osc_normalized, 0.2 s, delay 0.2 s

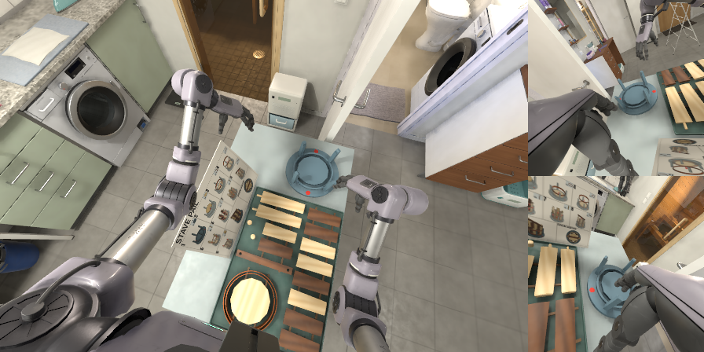R 484 -227 224, -10 -4 -99, 67 73 -9, 96, tips 15 -12 123, 26 105 124, 5 106 125, -16 106 122, -40 102 103. L 583 245 319, -9 -5 -99, -47 88 0, 96, tips 15 12 123, 26 -105 124, 5 -106 125, -16 -106 122, -40 -102 103. Base. Head 18 69. Camera 213 17 917, 35 11 -93, 30 -95 0

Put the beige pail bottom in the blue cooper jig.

[-0.032, 0.155, 0.026, 0.066, -0.074, 0.301, -1.00, 0.000, 0.000, 0.000, 0.000, 0.000, 0.000, 0.000, 0.000, 0.000, 0.000, 0.000, 0.000, 0.000, 0.000, 0.000, -0.120, -0.145, -0.257, -0.053, -0.198, -0.385, -1.00, 0.000, 0.000, 0.000, 0.000, 0.000, 0.000, 0.000, 0.000, 0.000, 0.000, 0.000, 0.000, 0.000, 0.000, 0.000, 0.000, 0.000, 0.000, 0.000, 0.000]
